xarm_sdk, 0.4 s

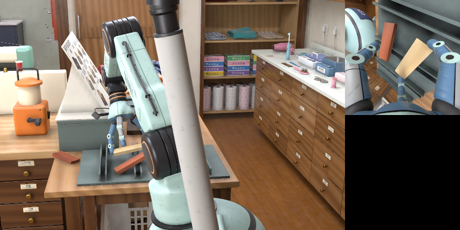R 104 -433 70, -21 50 -84, -14 -87 -48, 116, tips 0 -63 149, 60 30 148, -61 30 148. Base. Camera -26 1025 633, -1 -95 -30, -100 1 0
arm.set_servo_cartesian([104.5, -433.0, 70.0, -150.2, 14.9, -1.2])
arm.set_gripper_position(696)
arm.move_thumb(0.0, -63.2, 148.8)
arm.move_index(60.4, 29.8, 147.7)
arm.move_middle(-60.9, 30.3, 147.6)
base.move(0.0, 0.0, 0.0)

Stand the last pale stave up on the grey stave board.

arm.set_servo_cartesian([105.5, -431.8, 65.4, -150.2, 15.0, -1.7])
arm.set_gripper_position(609)
arm.move_index(48.6, 28.1, 149.0)
arm.move_middle(-48.6, 28.1, 149.0)
base.move(-0.2, 0.0, 0.0)
